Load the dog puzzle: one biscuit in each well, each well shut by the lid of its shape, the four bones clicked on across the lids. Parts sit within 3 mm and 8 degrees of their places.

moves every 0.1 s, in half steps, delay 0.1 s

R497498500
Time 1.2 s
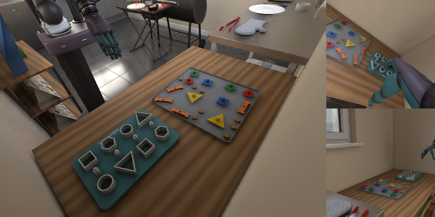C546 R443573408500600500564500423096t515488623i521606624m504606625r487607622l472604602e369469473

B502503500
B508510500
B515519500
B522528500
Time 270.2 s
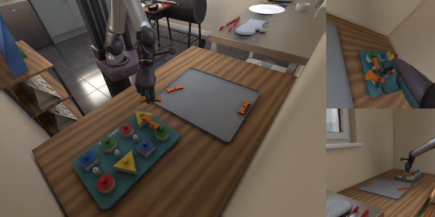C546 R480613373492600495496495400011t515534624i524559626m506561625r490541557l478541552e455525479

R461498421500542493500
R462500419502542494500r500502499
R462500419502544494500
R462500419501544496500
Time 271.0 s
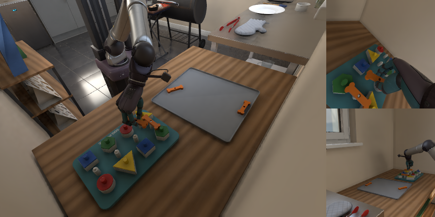C546 R467614344498600499444498417011t515534624i524559626m506561625r490543556l478542551e469541454

R488528479501524496500
R495522494
R497516500
R499512502
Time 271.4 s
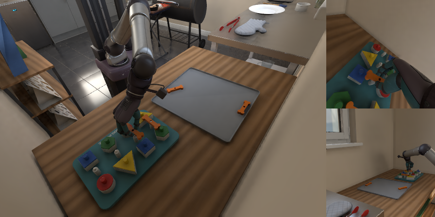C546 R465619338500600500431500428011t515534624i524559626m506561625r490543556l478542551e472548447

hold
R499502502
hold
hold
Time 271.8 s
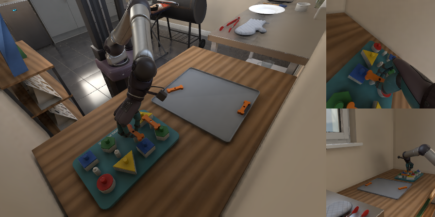C546 R465621338500600500431500428011t515534624i524559626m506561625r490543556l478542551e472549446

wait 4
R499498502
hold
hold
R499502502500502500500
R499506502500508500500
R498510499500512500500
R498512499500516500500
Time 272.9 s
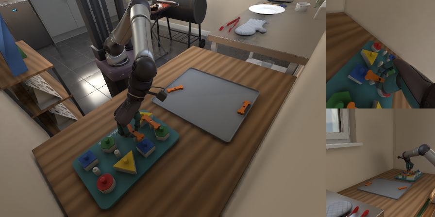C546 R465622338500600500430500429011t515534624i524559626m506561625r490543556l478542551e473549446

R496514499500516500500
R497512500500512500500
R497512500
R497512500
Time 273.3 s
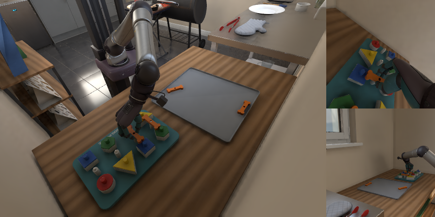C546 R465624338500600500423500436011t515534624i524559626m506561625r490543556l478542551e474552445

R497512500
R497512500
R499512502
R499518502
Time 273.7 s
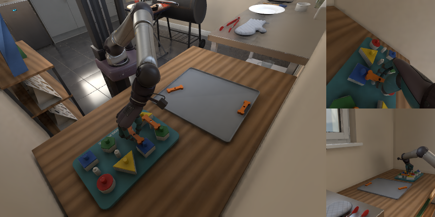C546 R465626338500600500423500436011t515533624i524558626m506560625r490543556l478542551e475553444

R499522502
R499526502
hold
hold
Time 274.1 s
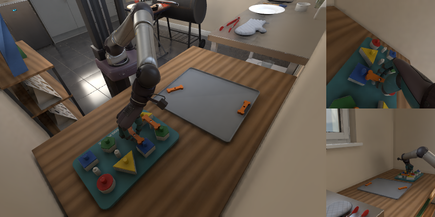C546 R465626338500600499423499436011t515533624i524558626m506560625r490543556l478542551e475554444

hold
R498514503t502515495i498493497m500493497
R498508503t500504499i500498499m500498499
R499504502t500499500i500502500m500501500
R498496503t500497500i500504500m500504500
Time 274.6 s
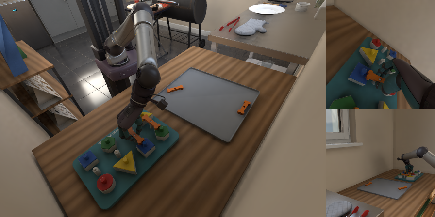C546 R465627338500600499423500436012t515532624i524558625m507560624r490543556l478542551e475554444

R499478504t500494500i500509500m500507500r500499501l500500501
R504456515500498500500t501492500i500510500m500509501r500498504l501498503
R518442540500492500500t500495500i500507500m500505501r500499503l500499503
R535444569500486500500t500498500i500502500r500499507l501498505
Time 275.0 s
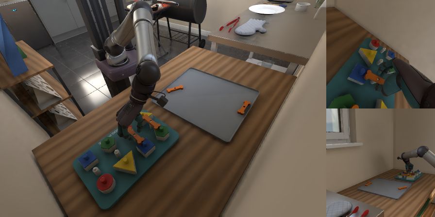C546 R465623339500600500423500436028t515525625i524568625m506568625r490541558l478541553e475552445

R550460592500474500500t500501500r500499505l500499503
R555478603500466500500r500500504l500500503
R556490608500460500500r500500502l500500502
R556496608500458500500r500500502
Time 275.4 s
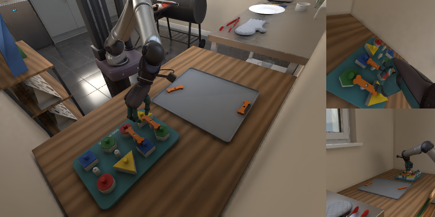C546 R474616355500600499435500424028t515525625i524568625m506569625r490541564l478540557e474542460

R557498609502456501500l500500502
R557500609502456501500
R556500608501456498500l501500501
R556500608501458498500
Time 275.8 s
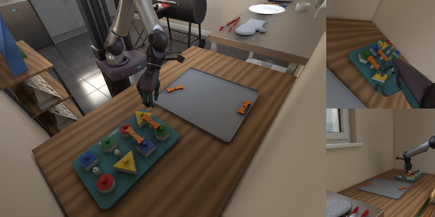C546 R485616375500600500458499409028t515525625i524568625m506569625r490541565l478540559e467532477

R556500608501458498500
R556500608502458501500l500499500
R556500608502456501500
R556502608500456500500
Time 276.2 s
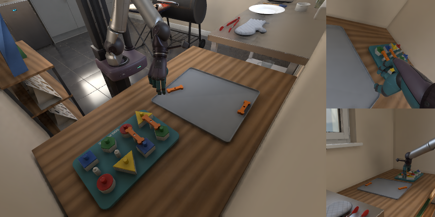C546 R494616392500600500480500402028t515525625i524568625m506569625r490541566l479539559e457525489

R554510607501456498500
R553520601501458498500
R541538583501458498500
R530552561500458500500
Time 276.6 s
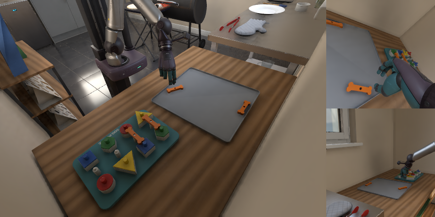C546 R505619414500600500510500401028t515525625i524568625m506569625r490541566l479539559e447521495

R515550535500464500500
R506540516500472500500
R499524504
R499514502
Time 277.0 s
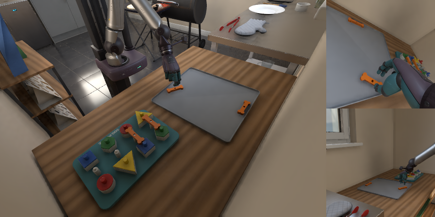C546 R508627420500600499531500405028t515525625i524568625m506569625r490541566l479539559e447522495

R497506500501498498500
hold
hold
hold
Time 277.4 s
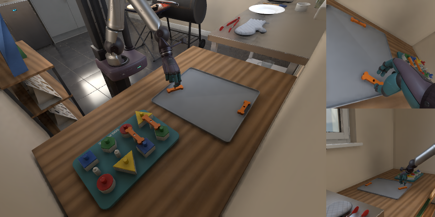C546 R508628420500600500533500405028t515525625i524568625m506569625r490541566l479539559e448522495

R498512499
R498526499
R497538498502502501500
R497538498
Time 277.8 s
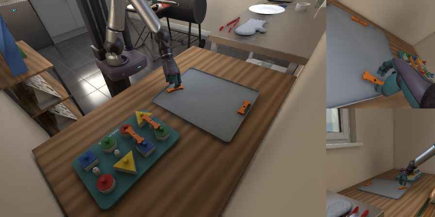C546 R508631420500600500533500406028t515525625i524568625m506569625r490541566l479539559e450522495

R497532498
R498524499
R497514500
hold
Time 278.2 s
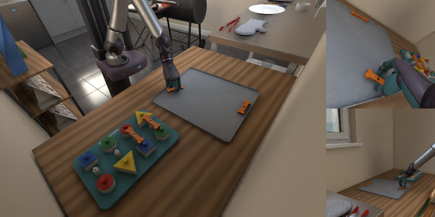C546 R508637420500600501532501405028t515525625i524568625m506569625r490541566l479539559e455525494

hold
hold
R499498502t500505500i500495500m500495500
R500498503
Rt500505500i500495500m500495500
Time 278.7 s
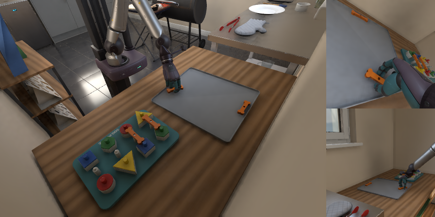C546 R508637420500600501532501405024t515527625i524566625m506566625r490541566l479539559e456525495

Rt500505500i500495500m500495500
Rt500505500i500495500m500495500
Rt500505500i500495500m500495500
Rt500504498i499498499m500498499
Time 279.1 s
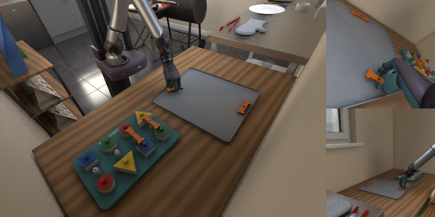C546 R509637420500600501532501405015t515532625i524561626m507561626r490541566l479539559e456525495

R497496500t501513495i498494497m499495497r500500498l500501498
R496478499t502522492i498491496m499491495r500500497l501500497
R495454497t503523491i498489496m499490495
R487426484498504499500t502522492r500500497l501501498
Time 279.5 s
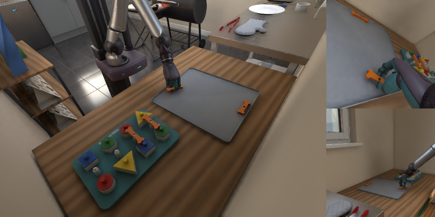C546 R508636420500600501532501405012t515533624i524560625m506561625r490541564l479539558e455525495

R479408468500512500500t502518494i499491497m500491496r500500497l501500498
R463408445500520500500t501514496i499493498m500493497l500500498
R453420425500526500500t501516495m500492497r500500497l500500498
R440442408500530500500t501515495m499493497l500500498
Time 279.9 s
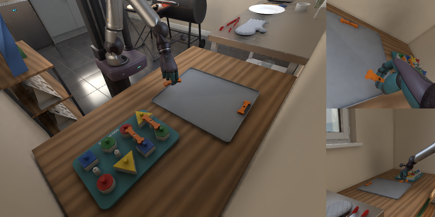C546 R505622415500600500526500403012t515533624i524560625m506561625r490540561l479539555e444521493

R436460401500532500500i499494498r500501497l500501498
R432476395500532500500l500501498
R431486393499532502500
R430494391499532502500r499501499l500501499
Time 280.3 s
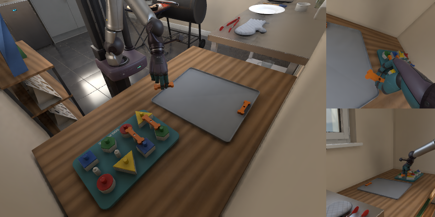C546 R493613395500600501505501400012t515534624i524560625m506561625r491541557l479540552e445521489

R430498391500532500500
R430498391498532499500
R430498391498532499500r500501499l500501499
R430498394500532500500t501516495i499493498m500492497
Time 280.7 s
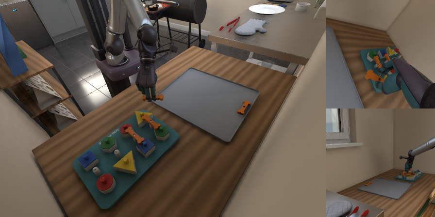C546 R481613375500600501485501401012t515534624i524560625m506561625r490542557l478541551e454524480

R430500394500532500500t501515495r500501499
R430500394499532502500
R431500393497532500500
R431498393497532500500
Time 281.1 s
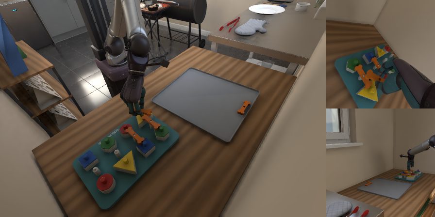C546 R469613356500600501465501406012t515534624i524560625m506561625r490543556l478542551e461530466

R430498391498532499500
R430500391500532500500
R432504395500532500500
R440514408498530499500
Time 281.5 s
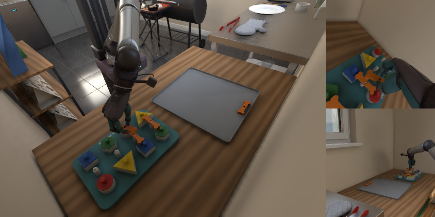C546 R457613336500600501447501415012t515534624i524560625m506561625r490543556l478542551e464540449

R450524425498530499500
R468530452497526500500
R483530476499520502500
R495524494
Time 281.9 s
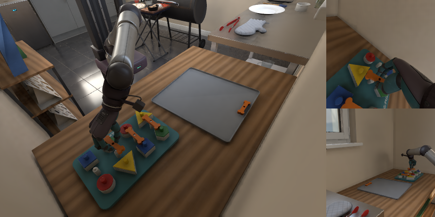C546 R450617324500600501434501425012t515534624i524560625m506561625r490543556l478542551e463552434

R497518500498506499500
R499512502498502499500
hold
R499502502
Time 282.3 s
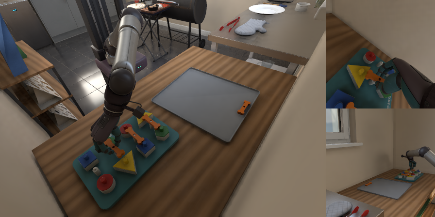C546 R449621322500600500430500428012t515534624i524560625m506561625r490543556l478542551e464555432

hold
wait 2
R499502502500502500500
R500506500500506500500
R498510499500508500500
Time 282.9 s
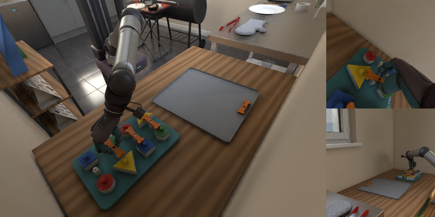C546 R449621323500600500430500429012t515534624i524560625m506561625r490543556l478542551e464555432

R498512499500510500500
R498512499500510500500
R500512500
R499512502
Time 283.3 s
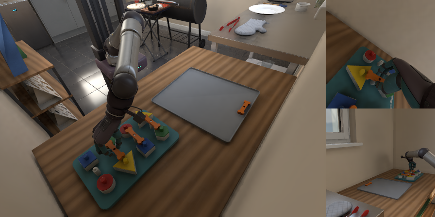C546 R449624322500600500426500433012t515534624i524560625m506561625r490543556l478542551e465558431

R498512503m500491496
R499516502t501518494i498492497m499489495
R499518502t502521492i498491496m499488494
R499514502t502518493i498492497m499490495
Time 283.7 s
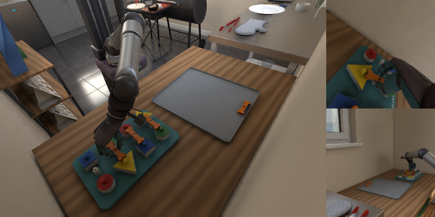C546 R450626322500600500425500433011t514533624i524559625m506560625r490543556l478542551e466559430

R499516502t502521492i499492497m500490495
R499520502
R499524502
R499524502
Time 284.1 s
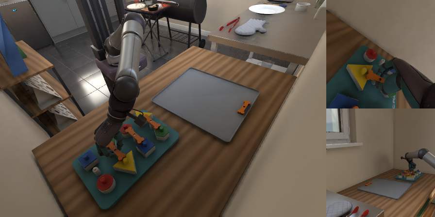C546 R449626322500600499425499433011t514533624i524558624m507560624r490543556l478542551e466559430

hold
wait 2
R496512502t501512497i499496499m499495499
R496506502t500501500i500499500m500499500
R498502503t500498500i500502500m500502500
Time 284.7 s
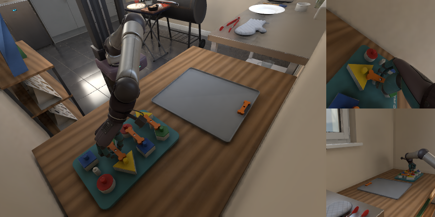C546 R450627322500600499425499433011t514533624i524558624m506560623r490543556l478542551e466559430

R498496503t500496500i500504500m500504500
R502476504t500494499i500507500m500507500r500499502l500499501
R510454507t500494500i500507501m500507501r500499504l500498504
R539442518500494500500t501496500m500504501l501497504
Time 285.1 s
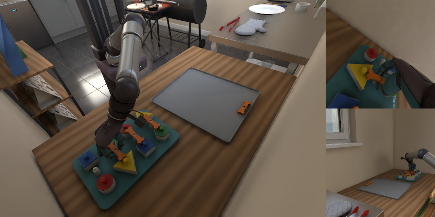C546 R450627322500600500425500434020t514529624i524562624m506564624r490543556l478542551e466559430

R568444531500486500500r500499506l501498505
R596458544500474500500t501500500i500501500m500500501l500500503
R611476551500466500500i500501500r500500503l500500503e533470560
R618490552500460500500r500500502l500500503
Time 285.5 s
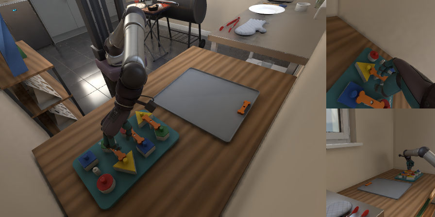C546 R458618326500600500429500430028t515525624i524567625m506568625r490541562l479539556e468554436

R619496553500458500500r500500502
R619498553500458500500
R619498553500458500500r500499501
R618498552500458500500r500499501
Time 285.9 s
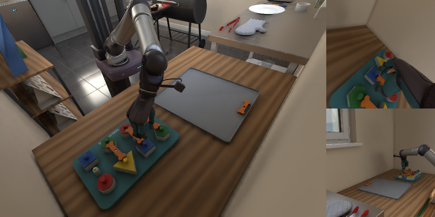C546 R479616335500600500448500414028t515525624i524568625m506568625r490541565l478539559e473549447

R618500552501458498500
R618500552501458498500
R618498552501458498500
R619498553500456500500
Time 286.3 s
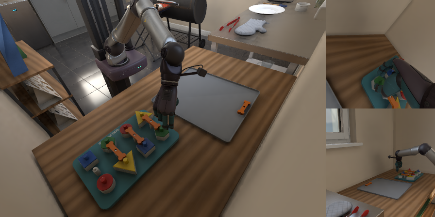C546 R503616346500600500475500403028t515525624i524568625m506568625r490540566l478539559e475546454

R618498552500458500500
R618498552498458499500
R617500553501458498500
R618498552501458498500
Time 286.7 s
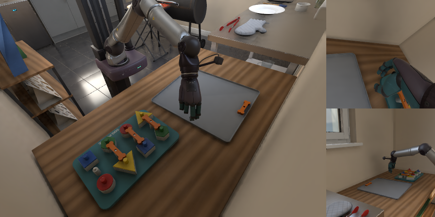C546 R522616354499600500499500400028t515525624i524568625m506568625r490540566l478539559e477546457

R618498552501458498500
R618498552500458497500
R617500553500458497500
R616498550500458500500
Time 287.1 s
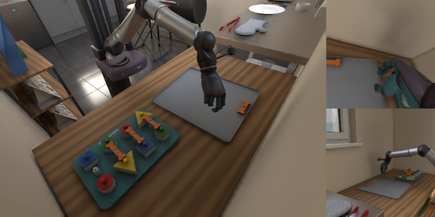C546 R547616365499600500528500404028t515525624i524568625m506568625r490540566l478539559e480549457

R616502550500458500500
R616510550501456498500
R610520549501456498500
R587538540501458498500
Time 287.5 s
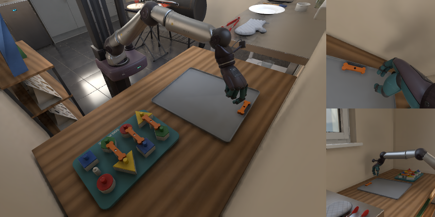C546 R566616373499600500549500413028t515525624i524568625m506568625r490540566l478539559e485557454

R564552528500460497500
R533550516500466497500
R514538508500474497500
R500522503501484498500
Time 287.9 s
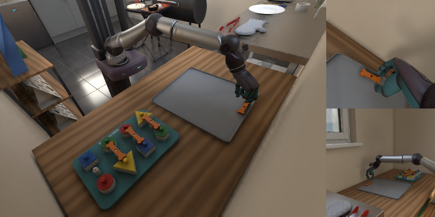C546 R581624380499600500570501429028t515525624i524568625m506568625r490540566l478539559e488567450

R497512500
hold
R497502500
hold
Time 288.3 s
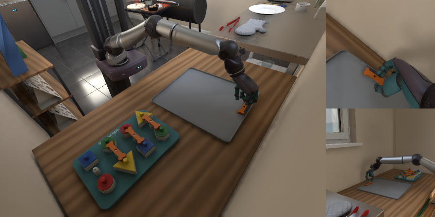C546 R582628380500600500577500436028t515525624i524568625m506568625r490540566l478539559e488568448

hold
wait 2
R497502500
R497508500
R497512500
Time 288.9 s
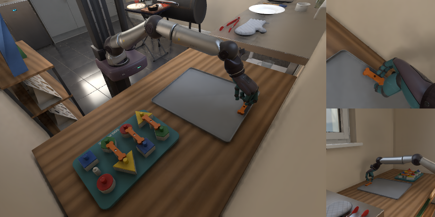C546 R582629380500600500577500436028t515525624i524568625m506568625r490540566l478539559e488568448

R497512500
R497512500
R496512502
R496512502
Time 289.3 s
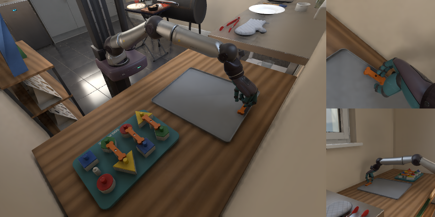C546 R582631380500600500577500436028t515525624i524568625m506568625r490540566l478539559e488568448

R499510502
R497510500
R497510500
R497508500
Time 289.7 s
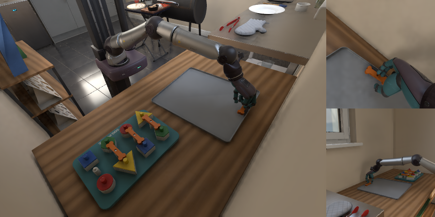C546 R582633380500600500577500436028t515525624i524568625m506568625r490540566l478539559e488569448

R497508500
R497510500
R497498500i500501500m500501500
hold
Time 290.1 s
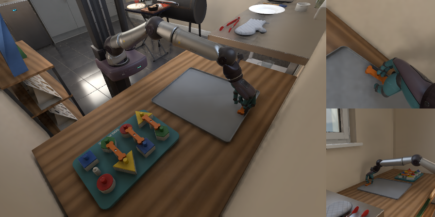C546 R582634380500600500577500436027t515525624i524567625m506567625r490540566l478539559e489569448

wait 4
Ri500501500
Ri500502501
R496500502
R496500512i500501501
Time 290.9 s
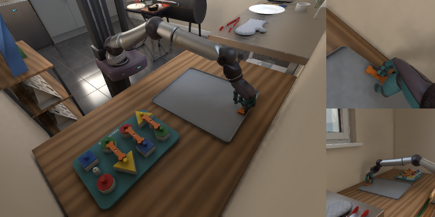C546 R582634380500600500577500436028t515525624i524568625m506568625r490540566l478539559e489569448

R495502521
R496502529
R494502533
R495502528
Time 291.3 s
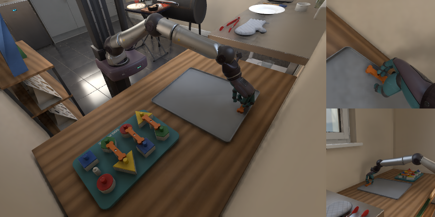C546 R582634384500600500577500436029t515525624i524570626m506568625r490540566l478539559e488566450

R495500524i500499499
R499494512
R503486502i501498499
R512480494i500499500
